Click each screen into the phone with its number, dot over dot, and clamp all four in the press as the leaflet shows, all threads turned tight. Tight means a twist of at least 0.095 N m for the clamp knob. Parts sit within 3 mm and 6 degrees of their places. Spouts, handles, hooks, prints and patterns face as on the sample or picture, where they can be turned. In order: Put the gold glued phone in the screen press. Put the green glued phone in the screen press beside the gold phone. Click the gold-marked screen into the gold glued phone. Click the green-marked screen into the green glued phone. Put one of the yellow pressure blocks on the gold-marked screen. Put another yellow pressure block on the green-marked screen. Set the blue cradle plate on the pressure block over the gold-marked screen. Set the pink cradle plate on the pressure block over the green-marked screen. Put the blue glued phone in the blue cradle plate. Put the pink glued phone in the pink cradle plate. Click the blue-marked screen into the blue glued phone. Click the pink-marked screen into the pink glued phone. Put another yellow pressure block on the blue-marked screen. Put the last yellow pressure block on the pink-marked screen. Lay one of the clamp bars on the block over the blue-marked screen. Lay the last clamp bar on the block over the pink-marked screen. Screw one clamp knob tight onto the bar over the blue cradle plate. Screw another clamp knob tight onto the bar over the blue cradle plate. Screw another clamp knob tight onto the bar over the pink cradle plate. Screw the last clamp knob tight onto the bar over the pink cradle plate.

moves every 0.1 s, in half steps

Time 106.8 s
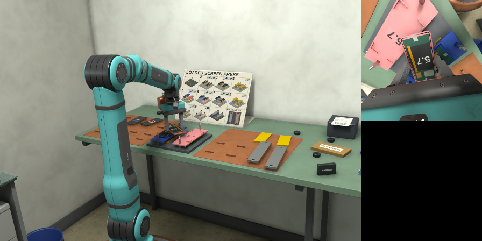C518 R483654682500600500408500462064

R531500483500544500500
R529500483501544498500
R529500483501544498500
R529500483500546500500
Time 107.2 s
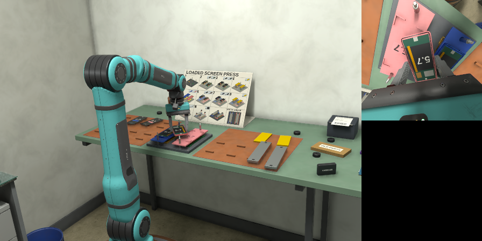C518 R489655680500600500401500489064

R529500483500546500500
R531500483500546500500
R529500483500544500500
R529500483500544500500
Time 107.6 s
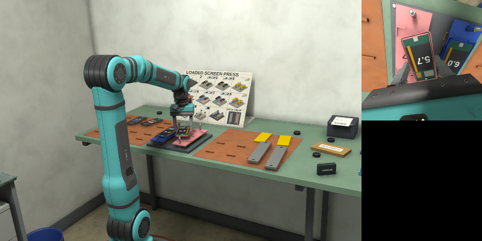C518 R494655677500600500401500517064

R529500483498546499500
R529500483499546497500
R529502484501542498500
R524504485501538498500
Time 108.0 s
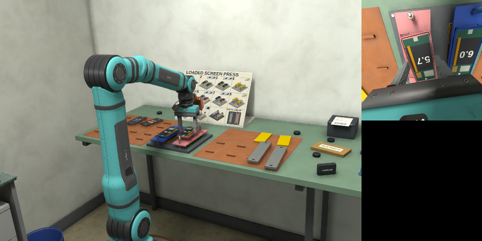C518 R500656674500600500410500543064

R516504491500524500500
R508500494500512500500
R501498498
hold
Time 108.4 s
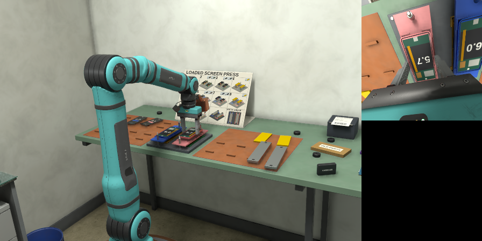C518 R502657673500600500415500553064

hold
R498506499
R498516499500502500500
R498520499
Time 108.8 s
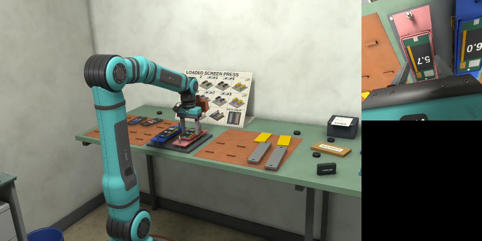C518 R502658673500600500415500553064

R499516497
R499508497
hold
hold
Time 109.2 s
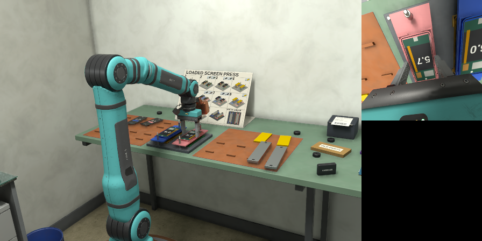C518 R502660673500600500416500554064

R500500500500500500511
hold
hold
R499498497
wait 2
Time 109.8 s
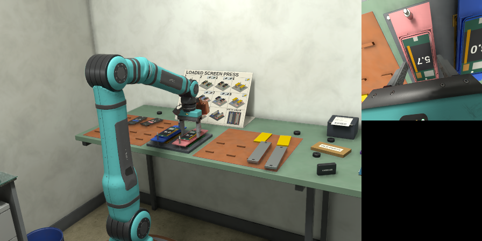C518 R502660673500600500416500554075

hold
R495480502
R487466513
R466460537
R444470563
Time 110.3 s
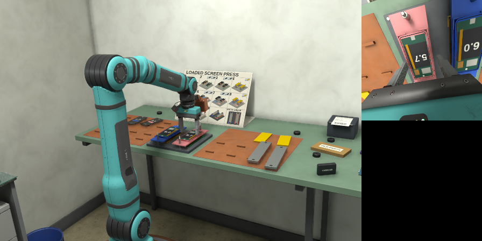C518 R500656675500600500416500554075

R426482587
R416492596
R414498602
R412500603
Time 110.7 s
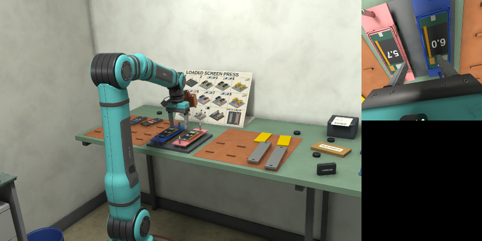C518 R486654691500600500416500554075

R412500603
R412498603
R414500602502498501500
R414500604
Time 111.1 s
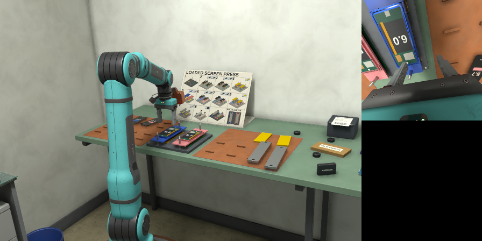C518 R471654710500600500415500553075

R414500604
R412498603
R412498601
R412498601
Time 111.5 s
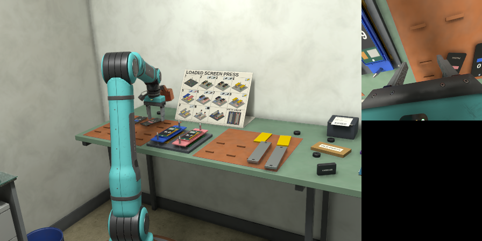C518 R456655728501600500415500553075

R414500602
R414500602
R414498602
R415498600
